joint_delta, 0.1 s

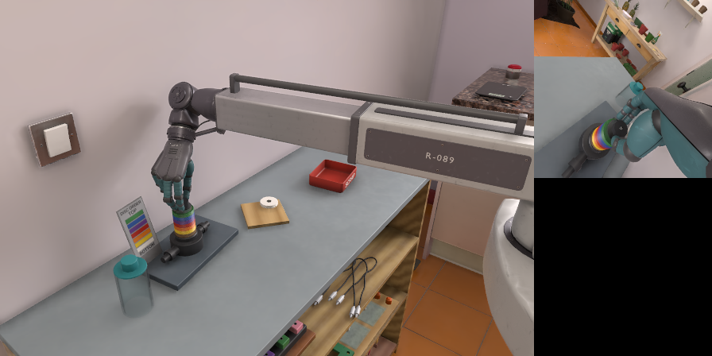R joints 11 89 281 36 -98 -101, 776 -38 1005, 0 -1 -100, -4 100 0, 29, tips 14 25 121, 24 70 123, 6 69 122, -8 28 67, -17 31 58. Torso joints 713. Base. Camera 328 713 1535, 27 -83 -48, -95 -31 -1

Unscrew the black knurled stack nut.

R501500498501507510509t501495500i500503500m500504500r500501505l500500504 B500500500
